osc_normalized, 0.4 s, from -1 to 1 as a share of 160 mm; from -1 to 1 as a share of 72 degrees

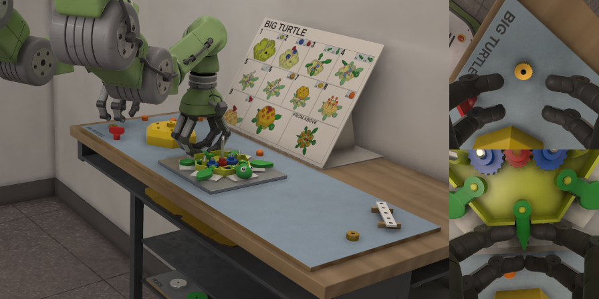R 475 88 21, 0 0 -100, -100 3 0, 12, tips 19 -14 131, 18 14 132, -18 7 129, -18 -7 129. L 419 357 35, 1 -1 -100, 79 61 0, 39, tips 18 28 131, 18 -27 131, -18 -27 131, -18 27 130. Base. Camera -344 -1142 522, 55 77 -31, 82 -57 5

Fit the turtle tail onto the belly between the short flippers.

[0.003, -0.012, 0.132, 0.000, 0.001, -0.007, 0.70, 0.000, -0.034, -0.003, 0.000, 0.035, -0.002, 0.000, 0.042, 0.005, 0.000, -0.035, 0.001, 0.000, 0.000, 0.000, 0.000, 0.000, 0.000, 0.38, 0.000, 0.000, 0.000, 0.000, 0.000, 0.000, 0.000, 0.000, 0.000, 0.000, 0.000, 0.000, 0.000, 0.000, 0.000]
